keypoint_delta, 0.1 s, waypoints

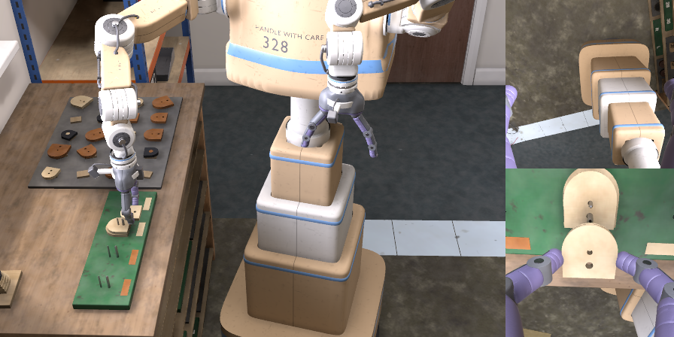R -332 1142 1320, 0 100 0, 5 0 100, 43, tips 0 -30 146, 0 29 147. L 156 899 1231, 0 100 0, -96 0 29, 126, tips 0 75 146, 0 -74 147. Base. Camera 2022, -2 61 79, 100 3 0

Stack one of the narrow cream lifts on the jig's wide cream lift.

R475505500501500514499500486t500505499i500492498 L500500500500500501500500501 B500500500
